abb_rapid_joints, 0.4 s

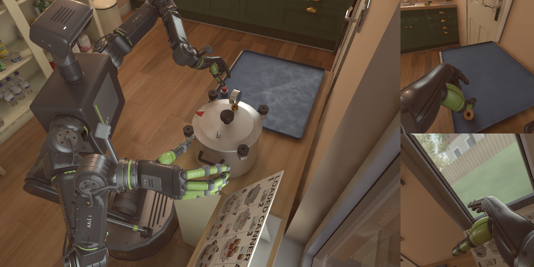R joints 49 57 11 120 60 -78 89, 477 -342 412, 69 68 -25, 72 -66 20, 96, tips 15 -12 123, 21 106 124, 4 106 125, -13 107 122, -28 104 102. L joints 121 52 -119 128 53 -88 156, 502 248 135, 54 -21 -81, -38 -92 -1, 23, tips 15 -21 125, 15 -73 126, 6 -44 74, -10 -40 66, -21 -39 60. Torso joints 294. Base. Camera 525 -684 898, -10 64 -77, 99 10 -4
T_ROB_R: MoveAbsJ [49.2,56.6,11.5,119.7,60.0,-77.7,88.7], vmax, fine, tool0;
T_ROB_R: g_MoveTo 96.0;
T_ROB_R: Set_thumb [15.0,-12.0,123.1];
T_ROB_R: Set_index [21.1,105.7,124.2];
T_ROB_R: Set_middle [4.0,106.4,125.3];
T_ROB_R: Set_ring [-12.5,106.7,121.6];
T_ROB_R: Set_little [-28.2,104.4,102.2];
T_ROB_L: MoveAbsJ [120.8,52.1,-119.1,127.6,53.3,-87.9,156.1], vmax, fine, tool0;
T_ROB_L: g_MoveTo 22.8;
T_ROB_L: Set_thumb [15.1,-20.5,124.6];
T_ROB_L: Set_index [15.4,-72.8,125.6];
T_ROB_L: Set_middle [6.1,-43.8,73.9];
T_ROB_L: Set_ring [-9.7,-40.3,66.0];
T_ROB_L: Set_little [-21.0,-38.6,59.8];
Set_torso [294.3];
Set_base [0.0,0.0,0.0];

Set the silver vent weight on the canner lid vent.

T_ROB_R: MoveAbsJ [48.9,56.6,11.7,119.9,60.0,-77.5,88.6], vmax, fine, tool0;
T_ROB_R: Set_index [21.1,105.6,124.3];
T_ROB_R: Set_middle [3.9,106.3,125.3];
T_ROB_R: Set_ring [-12.6,106.7,121.6];
T_ROB_L: MoveAbsJ [109.6,63.2,-117.1,130.7,39.1,-86.8,156.5], vmax, fine, tool0;
T_ROB_L: g_MoveTo 22.5;
T_ROB_L: Set_thumb [15.1,-20.8,124.2];
T_ROB_L: Set_index [15.3,-72.7,125.6];
T_ROB_L: Set_middle [6.1,-43.7,73.5];
T_ROB_L: Set_ring [-9.7,-40.3,65.4];
T_ROB_L: Set_little [-21.5,-38.8,59.3];
Set_torso [295.1];
